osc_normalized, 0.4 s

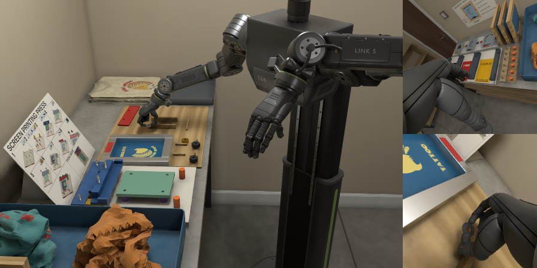R 171 -665 40, -1 0 -100, 86 -50 -1, 9, tips 14 23 91, 15 53 92, 5 37 57, -8 34 51, -18 33 46. L 501 284 492, 0 0 -100, -100 0 0, 81, tips 13 10 103, 18 -89 104, 3 -90 105, -11 -90 102, -24 -88 86. Base. Camera 1125 819 962, -57 -67 -48, -76 65 -2

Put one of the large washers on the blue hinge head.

[0.497, 0.235, 0.210, 0.009, 0.000, 0.212, 1.00, 0.000, 0.000, 0.000, 0.000, 0.000, 0.000, 0.000, 0.000, -0.009, 0.001, -0.001, -0.014, -0.002, 0.000, -0.008, -0.003, 0.000, 0.001, 0.000, 0.000, 0.000, -1.00, 0.000, 0.000, 0.000, 0.000, 0.000, 0.000, 0.000, 0.000, 0.000, 0.000, 0.000, 0.000, 0.000, 0.000, 0.000, 0.000, 0.000, 0.000]
